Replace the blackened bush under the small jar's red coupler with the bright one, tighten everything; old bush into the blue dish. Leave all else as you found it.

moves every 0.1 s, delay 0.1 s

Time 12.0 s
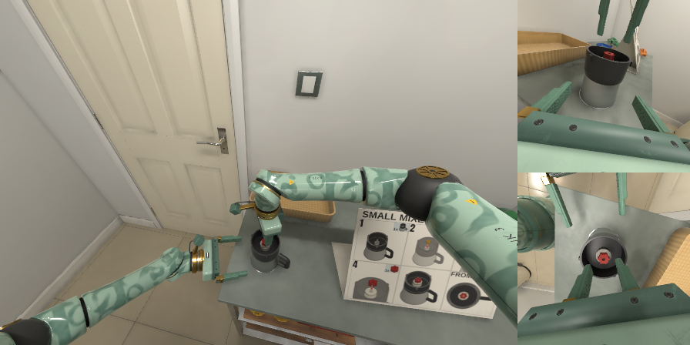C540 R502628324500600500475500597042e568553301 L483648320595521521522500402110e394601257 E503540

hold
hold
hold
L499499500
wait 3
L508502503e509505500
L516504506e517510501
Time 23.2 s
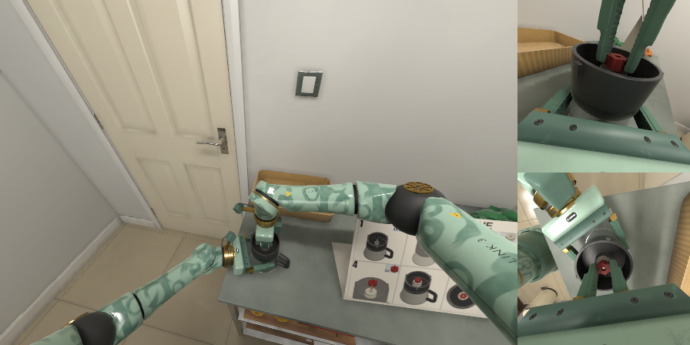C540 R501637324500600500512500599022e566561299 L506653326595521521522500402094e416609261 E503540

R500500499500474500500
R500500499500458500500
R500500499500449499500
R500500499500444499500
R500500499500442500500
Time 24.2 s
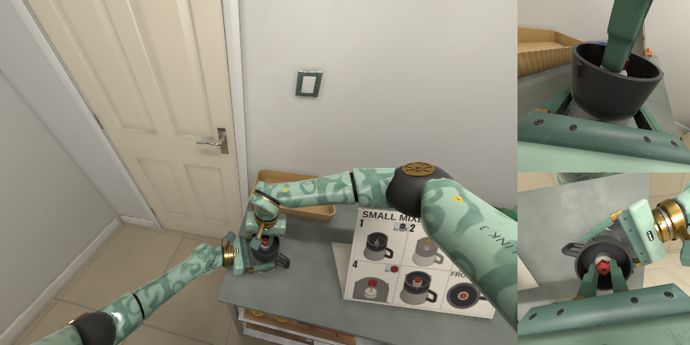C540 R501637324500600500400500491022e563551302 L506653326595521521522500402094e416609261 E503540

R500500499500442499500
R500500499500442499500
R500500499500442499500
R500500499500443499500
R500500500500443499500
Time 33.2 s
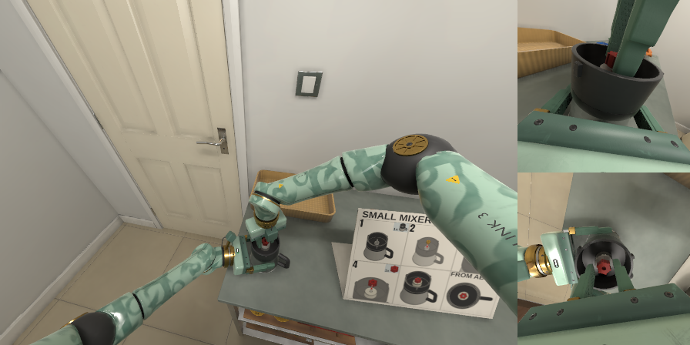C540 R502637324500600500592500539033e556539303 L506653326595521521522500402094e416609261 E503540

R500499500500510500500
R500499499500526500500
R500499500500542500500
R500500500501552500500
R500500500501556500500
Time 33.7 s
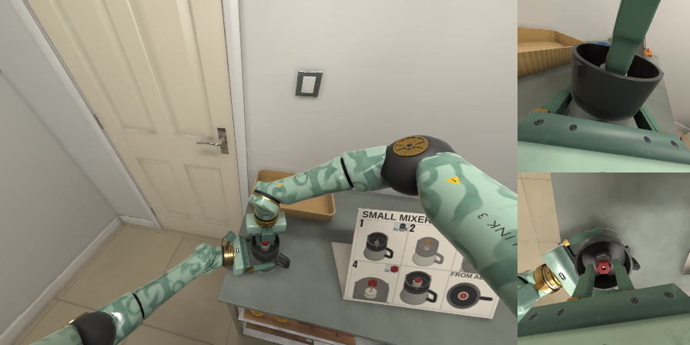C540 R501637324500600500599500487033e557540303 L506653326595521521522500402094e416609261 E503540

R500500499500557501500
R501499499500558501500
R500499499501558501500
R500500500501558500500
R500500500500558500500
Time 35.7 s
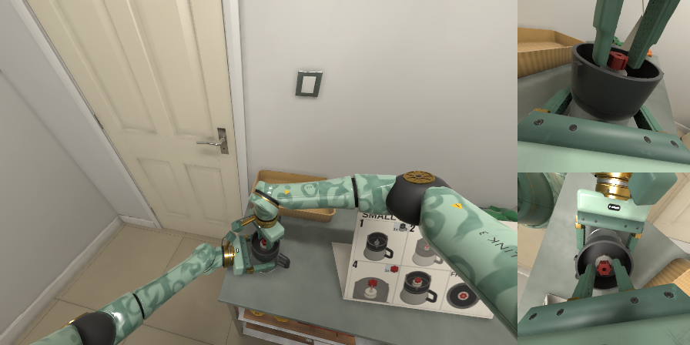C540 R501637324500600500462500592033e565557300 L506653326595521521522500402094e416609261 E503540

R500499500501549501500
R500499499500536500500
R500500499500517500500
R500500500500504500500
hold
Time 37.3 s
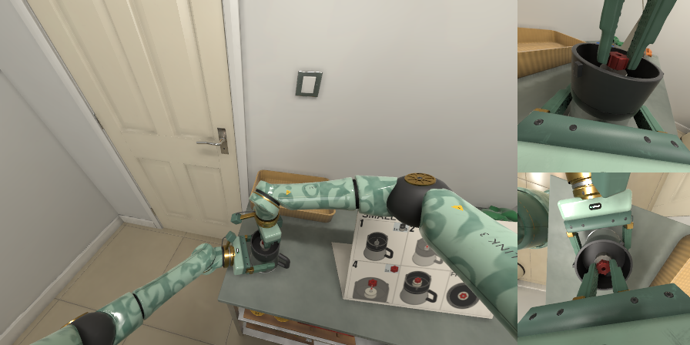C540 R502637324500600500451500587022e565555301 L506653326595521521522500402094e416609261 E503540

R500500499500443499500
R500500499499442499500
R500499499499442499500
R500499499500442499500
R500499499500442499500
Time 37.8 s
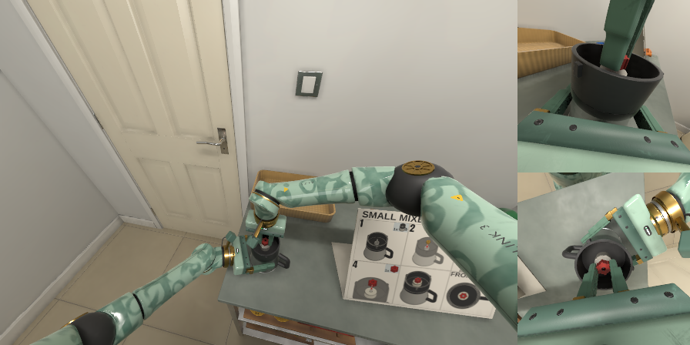C540 R502637324500600500400500501022e563550302 L506653326595521521522500402094e416609261 E503540

R500499499499442499500
R501500499499442499500
R501499499500442499500
R501499499500442499500
R501499499500442499500
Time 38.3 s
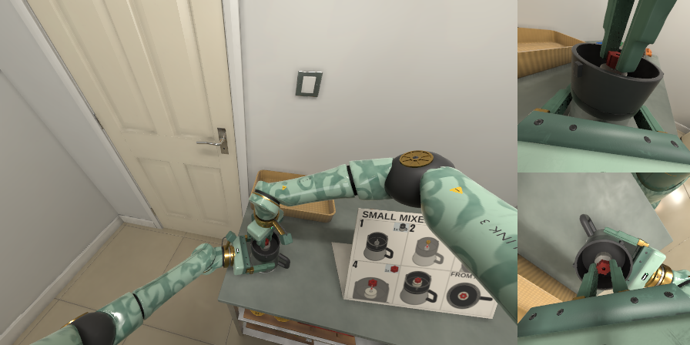C540 R501637324500600500449500414022e561545303 L506653326595521521522501402094e416609261 E503540

R501499499500442499500
R501499499500443499500
R500499499500443499500
R500499500500442499500
R500499500500442499500
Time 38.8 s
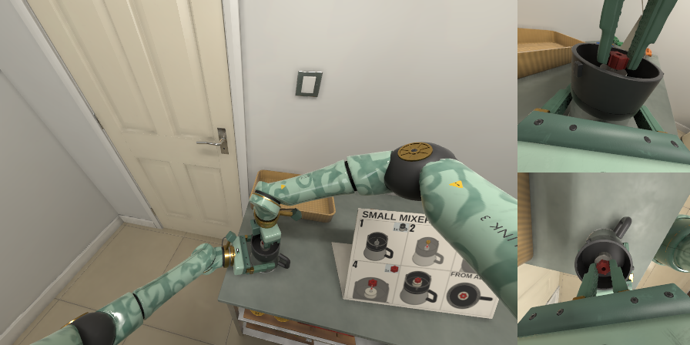C540 R501637324499600500549500413022e559542303 L506653326595521521522501402094e416609261 E503540

R500499500500442499500
R500499500500442499500
R500499500500442499500
R500499500500445499500
R500499499500451499500
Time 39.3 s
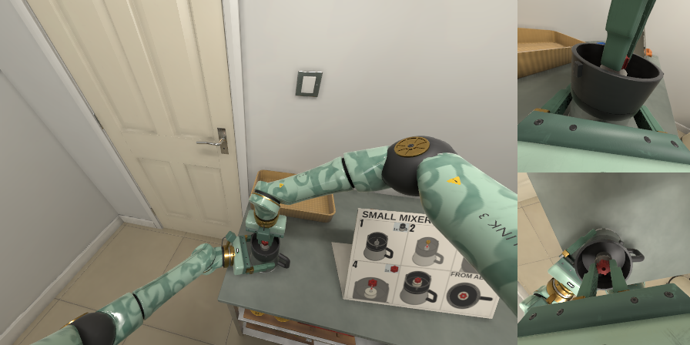C540 R501637324500600500600500498022e557539303 L506653326595521522522500402094e416609261 E503540

R500499499500464500500
R500499499500483500500
R500499500500496500511
R500499500
hold
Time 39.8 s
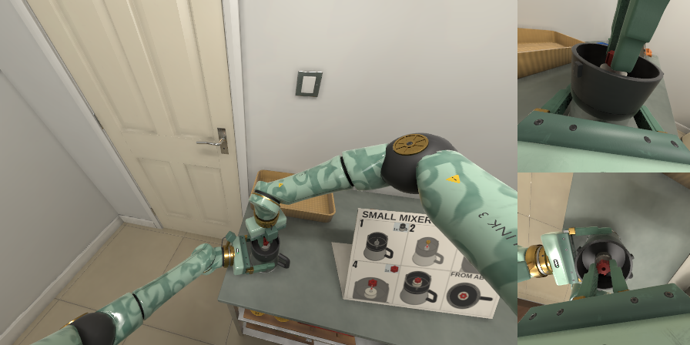C540 R501637324500600500592500539033e556539303 L506653326595521522522500402094e416609261 E503540

hold
R500500499500509500500
R500500499501526500500
R500500500501542500500
R500499500500552500500
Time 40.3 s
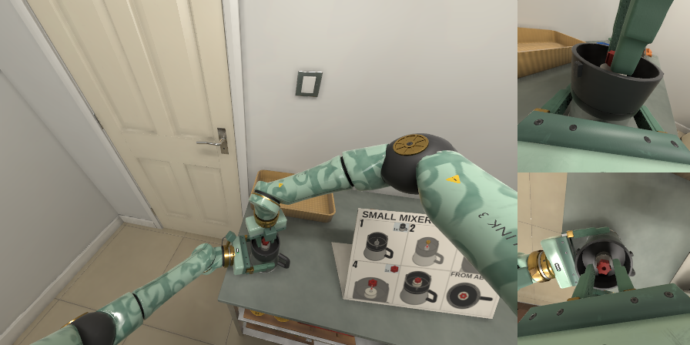C540 R501637324500600500600500506033e557539303 L506653326595521521522500402094e416609261 E503540

R500499500500556501500
R500500499500557501500
R501500499500557500500
R500499499501558500500
R500499500501558500500
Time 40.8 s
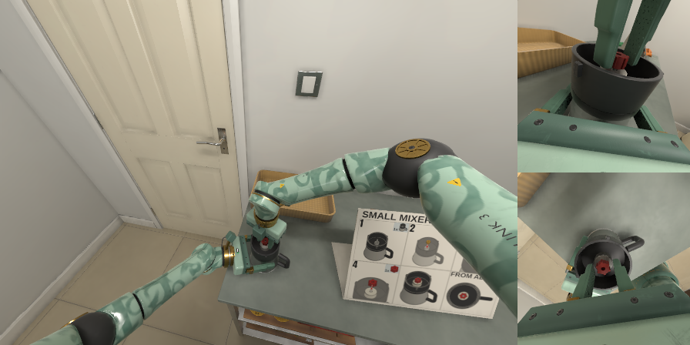C540 R502637324500600500566500424033e558542303 L506653326595521521522500402094e416609261 E503540

R500500499500558501500
R500500500500558501500
R500500499501558500500
R500499499501558500500
R500500499501558500500
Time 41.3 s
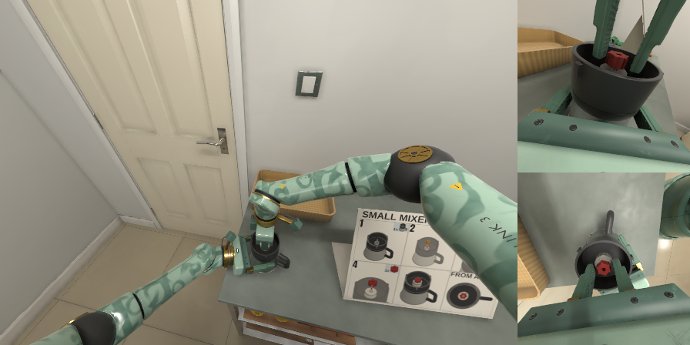C540 R501637324500600500467500406033e560545303 L506653326595521521522500402094e416609261 E503540

R500500500500558501500
R500500500500557501500
R500499500501557500500
R500500499501558500500
R500499499501558501500
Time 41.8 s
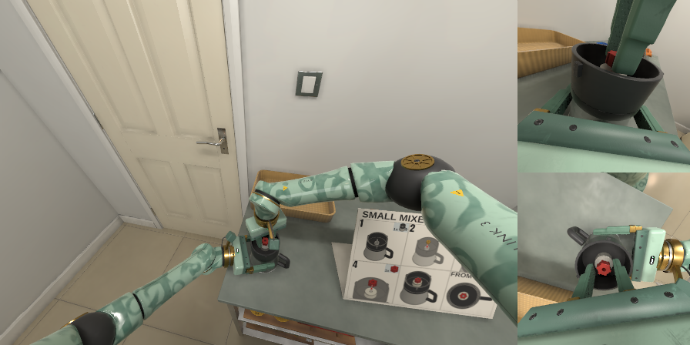C540 R501637324500600500402500481033e563549302 L506653326595521521522500402094e416609261 E503540

R501500499500558501500
R500499500500558500500
R499500499500557500500
R500500500500557500500
R501500499500558500500
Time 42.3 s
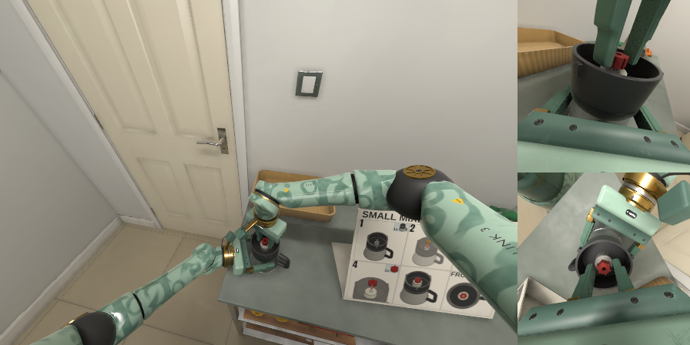C540 R502637324500600500435500576033e565555301 L506653326595521521522500402094e416609261 E503540

R500500500501555500500
R500500499501549500500
R500500499500535501500
R500499499500517501500
hold
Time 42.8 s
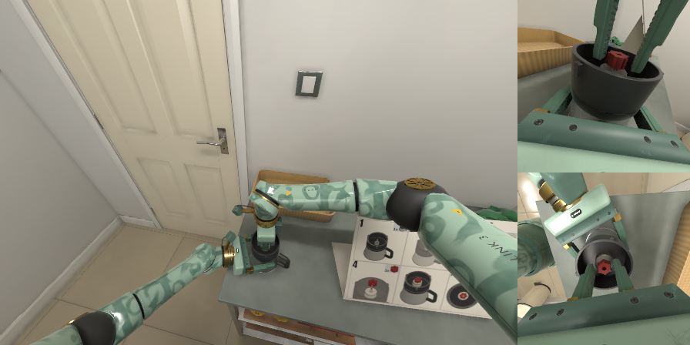C540 R502637324500600500511500599033e567560299 L506653326595521521522500402094e416609261 E503540

hold
hold
R500500500500500500467
hold
hold
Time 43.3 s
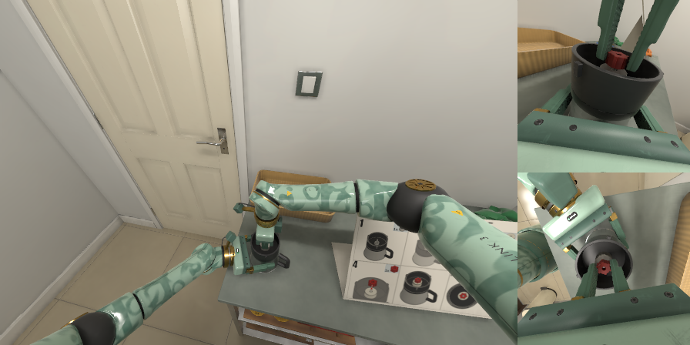C540 R502637324500600500512500599022e566560299 L506653326595521521522500402094e416609261 E503540

hold
R500500499500490500500
R500500499500472499500
R500500499500456499500
R500500499500447499500
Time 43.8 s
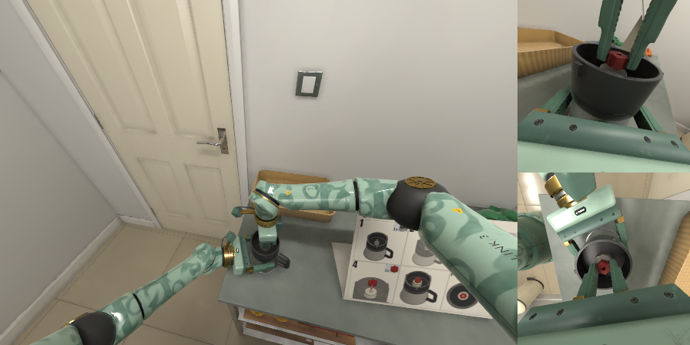C540 R502637324500600500468500595022e566558300 L506653326595521521522500402094e416609261 E503540

R500500499500443499500
R500500499500442499500
R500500499499442499500
R500500499499442499500
R500500499500442499500
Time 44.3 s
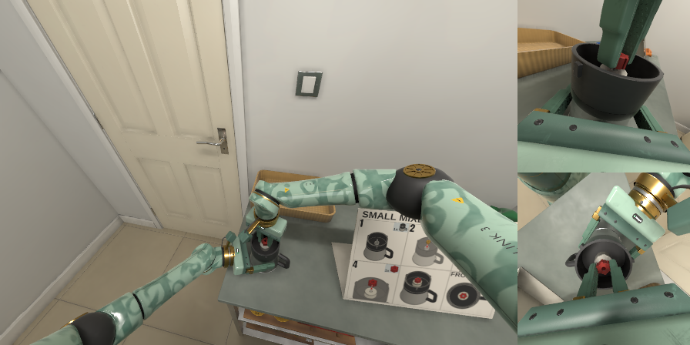C540 R502637324500600500404500529022e564552301 L506653326595521521522500402094e416609261 E503540

R500500499500443499500
R501500499500443499500
R501500499499442499500
R501500499500442499500
R501500499500442499500
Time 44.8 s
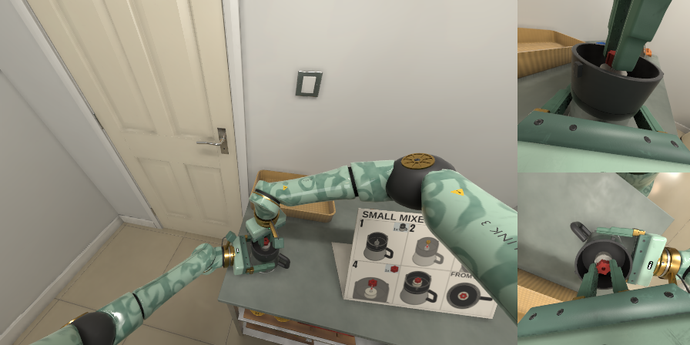C540 R502637324500600500426500432022e562547302 L506653326595521521522500402094e416609261 E503540

R501500499500442499500
R501500499500442499500
R501500499500442499500
R501500499500442499500
R501500500500442499500
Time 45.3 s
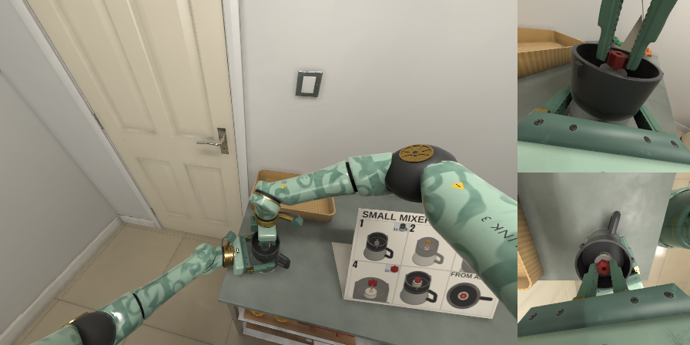C540 R502637324499600500532500405022e560543303 L506653326595521521522501402094e416609262 E503540

R501500500500443499500
R501500500500442499500
R501500500500442499500
R501500500500442499500
R501500500501442499500
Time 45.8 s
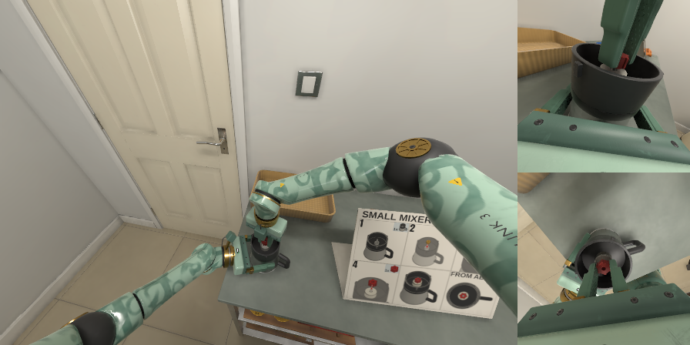C540 R502637324500600499596500471022e558540303 L506653326595521521522500402094e416609262 E503540

R500500500501445499500
R500500500500449499500
R500499500500462499500
R500496500500481500500
R500495500
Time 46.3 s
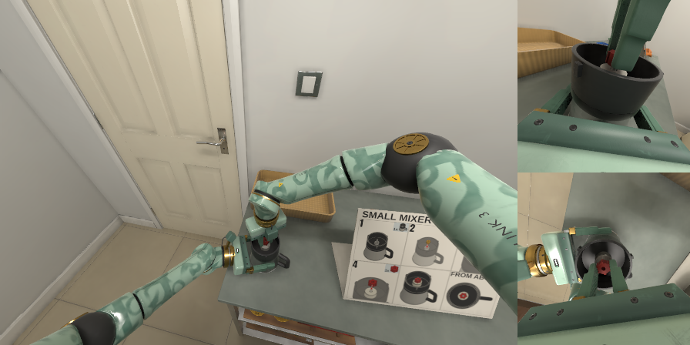C540 R502636324500600500590500544022e556538303 L506653326595521521522500402094e416609261 E503540

hold
R500499499
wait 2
R500489499500509500500
R501478498500519500500
R507471494500528500500
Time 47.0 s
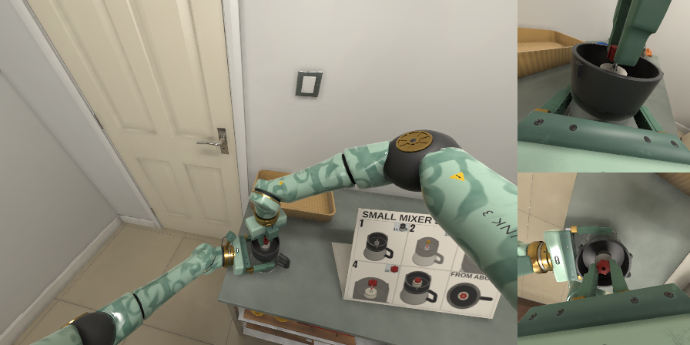C540 R502633324500600500593500536022e558535303 L506653326595521521522500402094e416609261 E503540

R516473488500533500500
R528484479500539500500
R537497472500543500500
R542506469500545501500
R542510469499545501500
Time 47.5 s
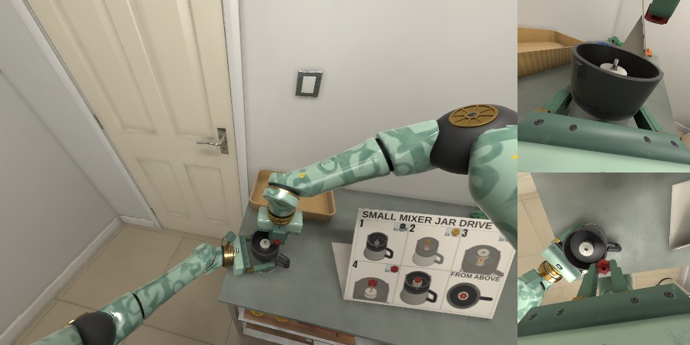C540 R514625315500600501595500470022e574528300 L506653326595521521522500402094e416609261 E503540

R540514470499545500500
R540519470500545500500
R538522471500545500500e542526484
R537524472500545500500e545533479
R534528475500542500500
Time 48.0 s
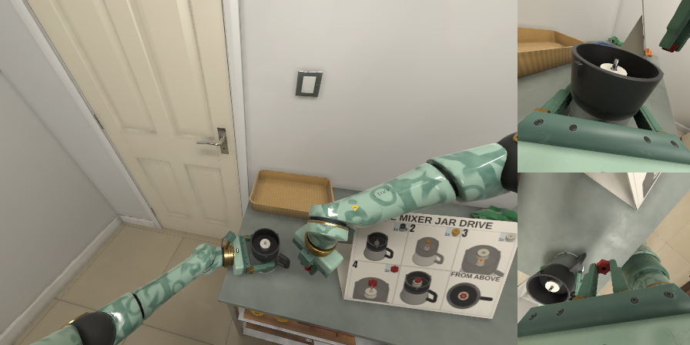C540 R535633299500600500544500410022e596538292 L506653326595521521522500402094e416609261 E503540

R529531478500536500500
R520536485500523500500
R511539492
R505539496
R501536498
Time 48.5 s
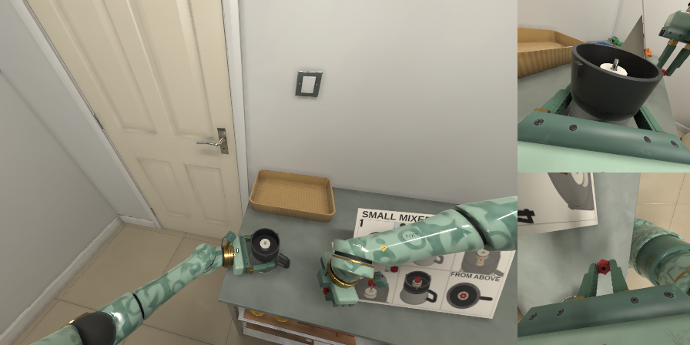C540 R546652291500600499502499400022e603554285 L506653326595521521522500402094e416609261 E503540

R500529500
R500520500
R500512500
R499508500
hold
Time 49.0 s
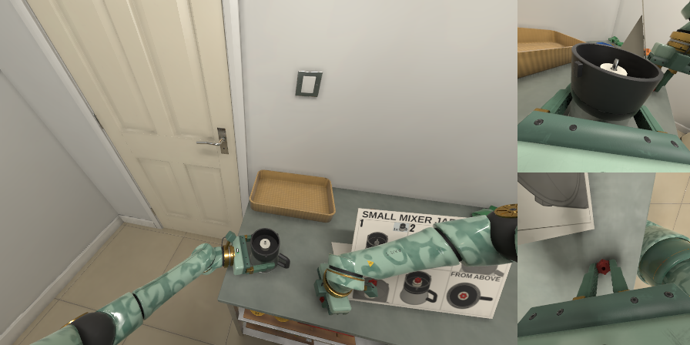C540 R546664291500600500502500400022e601561285 L506653326595521521522500402094e416609261 E503540

R500502500
hold
hold
R500501500500500500513
R500499500
hold
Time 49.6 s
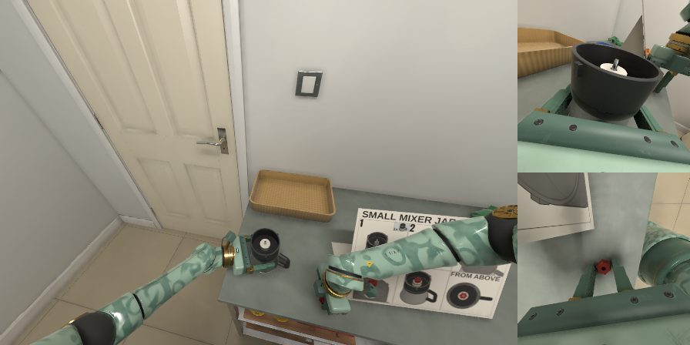C540 R546664291500600500502500400035e601561285 L506653326595521521522500402094e416609261 E503540

R500497500
R500488499
R500477500
R498466501e504475504
R495459503500502499500
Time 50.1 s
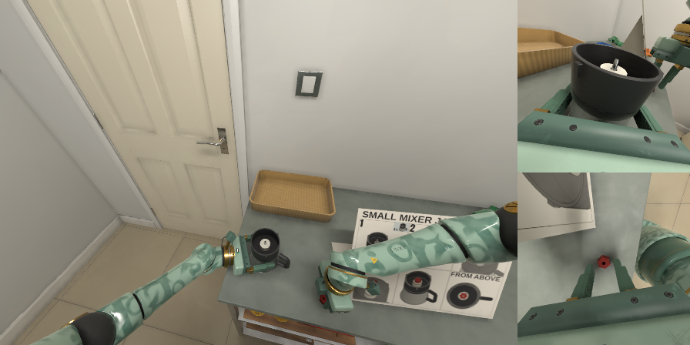C540 R546656291500600500502500400035e602555286 L506653326595521521522500402094e416609261 E503540

R490460506500513499500
R484465510500526500511
R479471514500539501500
R476476518500548500500
R474480519500553500500
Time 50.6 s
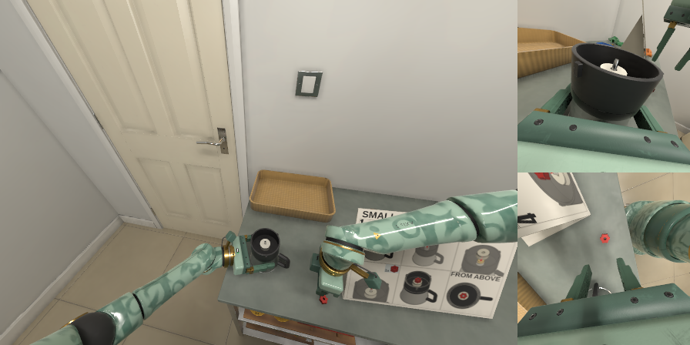C540 R537638298500600500452500412046e601550288 L506653326595521521522500402094e416609261 E503540

R472482519500553500500
R472483520500553501500
R471484521501553501500
R471487521501553500500
R470489521501553500500e473509511
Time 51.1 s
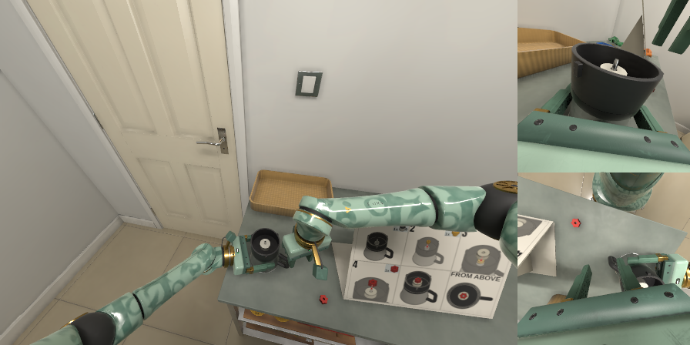C540 R521629310500600500400500500046e591555293 L506653326595521521522500402094e416609261 E503540

R470492521501553500500
R470495521501553501500
R469497522501553501500
R470500522501553500500
R474509519501553500500
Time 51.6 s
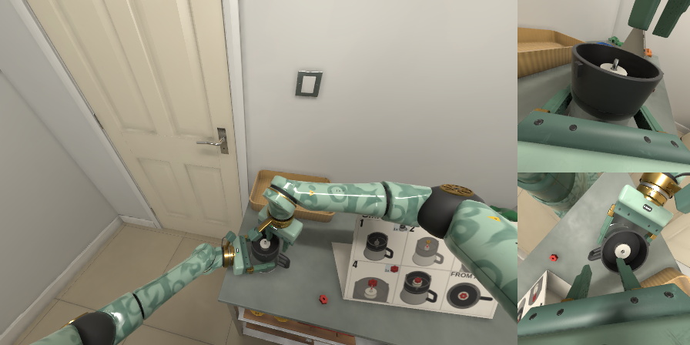C540 R506628321501600500443501582046e575562297 L506653326595521521522500402094e416609261 E503540

R480519514501552501500
R489527507501549501500e484522494
R497530502501544500500e492519493
R500524500501533500500
R501516500501522500500
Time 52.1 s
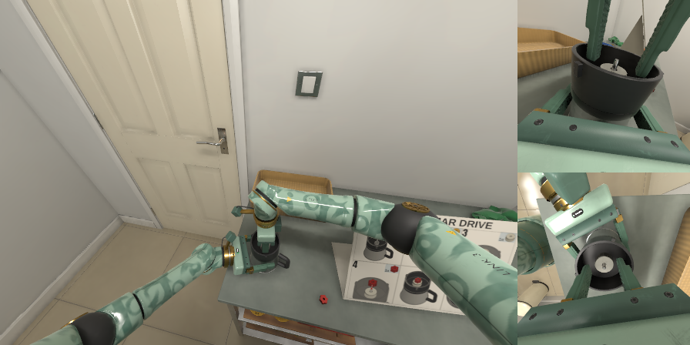C540 R501640324501600499511501599046e566573295 L506653326595521521522500402094e416609261 E503540

R501507500501511501500
hold
hold
hold
R500499499500500500460
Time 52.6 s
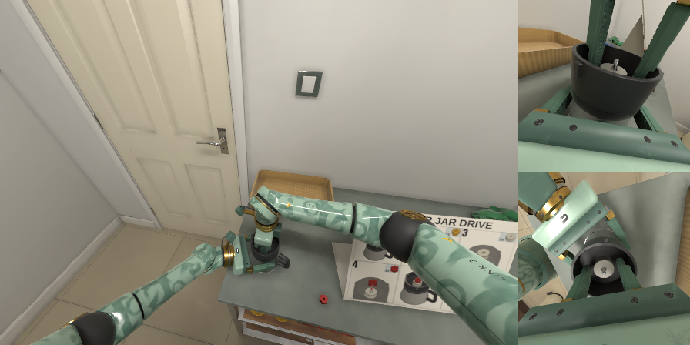C540 R502642324500600500521500598046e567575294 L506653326595521521522500402094e416609261 E503540

R500499499500500500460
R500500499500500500468
hold
R500500499500496499500
R500500499500477499500
R500500499499457499500
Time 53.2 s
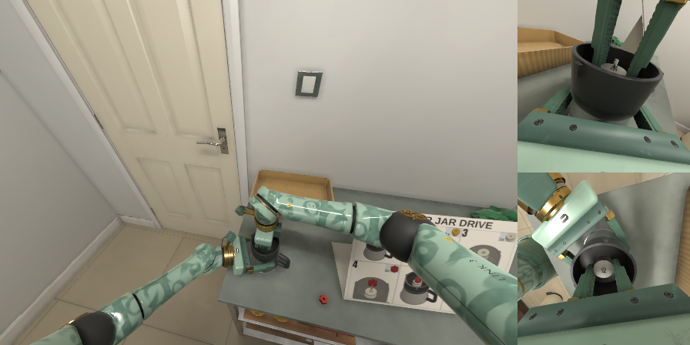C540 R502642324500600500509500600032e567574294 L506653326595521522522500402094e416609261 E503540

R500500499499445499500
R500500499499442499500
R500500499500442499500
R500500499500443499500
R500500499500442499500
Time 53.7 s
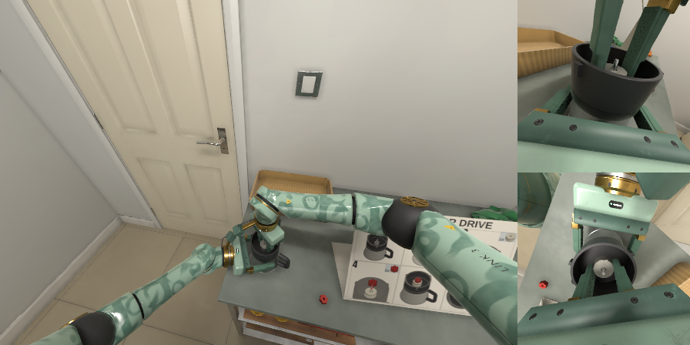C540 R502642324499600500420499560032e566566297 L506653326595521521522500402094e416609261 E503540

R500500499500442499500
R500500499500442498500
R500500499500442498500
R501500499500442498500
R501500499500443498500
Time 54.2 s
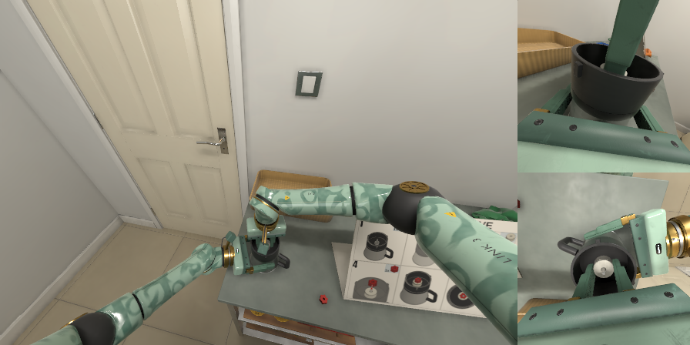C540 R501642324499600500408499460032e565559300 L506653326596520521522500402094e416609261 E503540

R501500499500443498500
R501500499500442498500
R501500500500442499500
R501500500500442499500
R501500500501442499500
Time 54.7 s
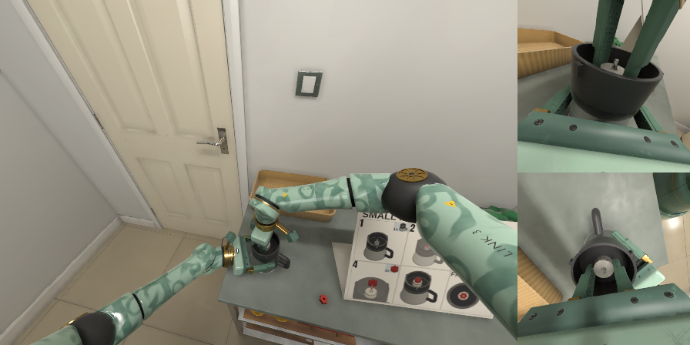C540 R501642324499600499488499401032e562553301 L506653326595521521522500402094e416609261 E503540

R501500500501442499500
R501500500501442499500
R501500500501442499500
R501500500501442499500
R501500500501442499500
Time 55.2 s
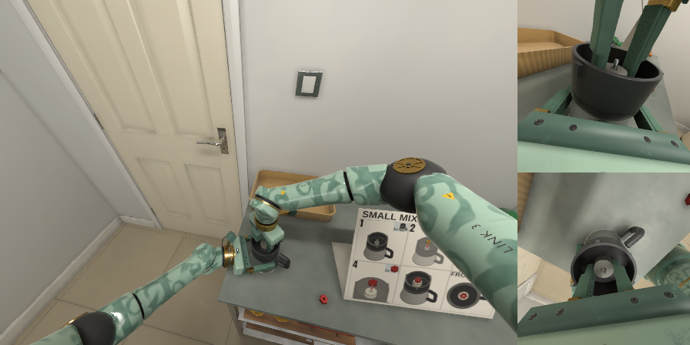C540 R502642324500600499574500432032e560548302 L506653326595521521522500402094e416609262 E503540

R500500500500442499500
R500500500500443499500
R500500500500443499500
R500500500500447499500
R500500500500467499500
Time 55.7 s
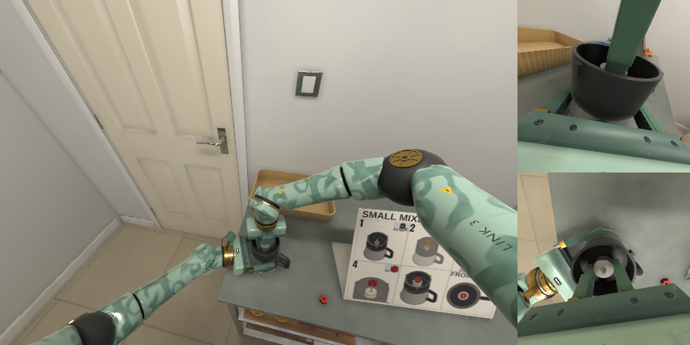C540 R502641324500600500596500529032e557545303 L506653326595521522522500402094e416609261 E503540

R500500500500487499511
hold
hold
hold
R500499499500504500500
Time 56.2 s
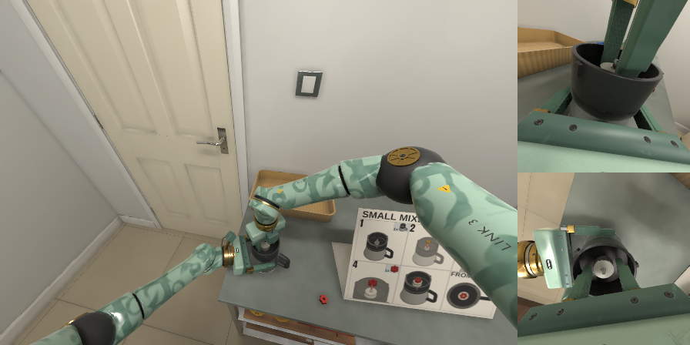C540 R502642324500600500588500547043e557545303 L506653326595521521522500402094e416609261 E503540

R500499499501523500500
R500499500501543500500
R500500500501554501500e507509499
R500500500500557501500
R501500499500558501500
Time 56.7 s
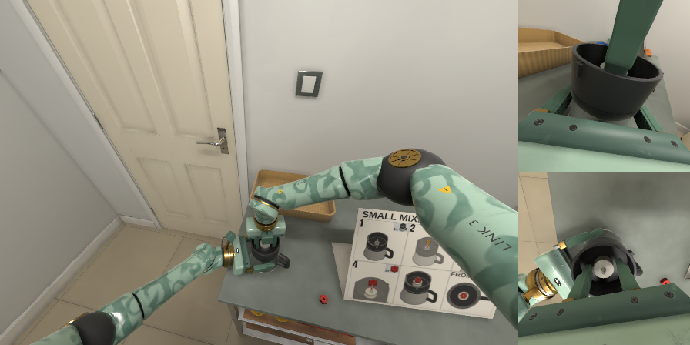C540 R502642324500600500599500488043e559547302 L506653326595521521522500402094e416609261 E503540

R500499499501558500500
R500499499501558500500
R500500500500558501500
R500500500500558501500
R500500499501558500500
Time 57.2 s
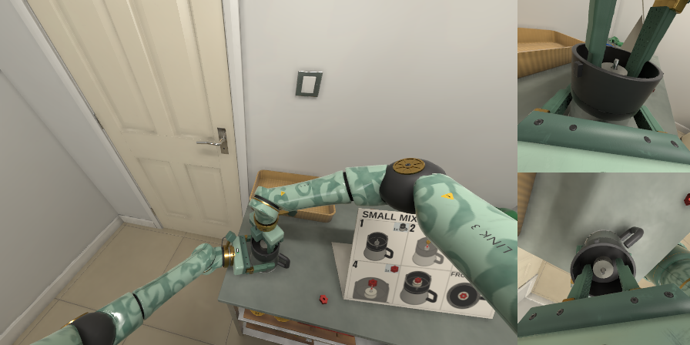C540 R502642324500600499539499408043e561551302 L506653326595521521522500402094e416609261 E503540

R500499499501557500500
R500500499501558501500
R500500500501558501500
R500500500500558500500
R500499500500557500500
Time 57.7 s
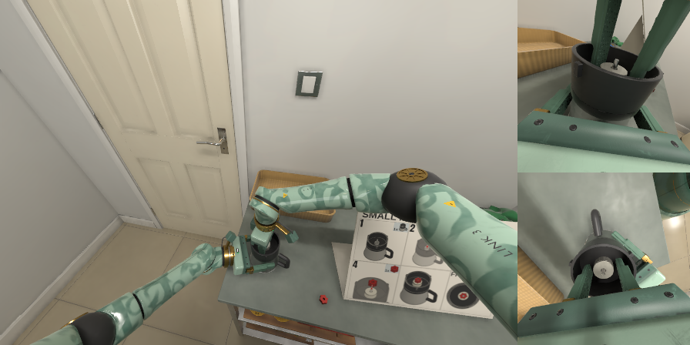C540 R502642324500600500439500421043e563556301 L506653326595521521522500402094e416609261 E503540

R500500499501557500500
R500500499501557500500
R500500499500558501500
R500499500501558501500
R500500499501558500500
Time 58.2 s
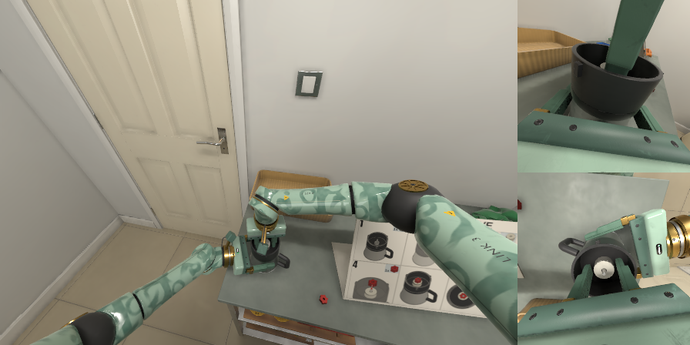C540 R502642324500600500401500513043e565562299 L506653326595521521522500402094e416609261 E503540

R500500499500558500500
R500500500500558500500
R500500500500557500500
R500500499501557500500
R500499499501557500500
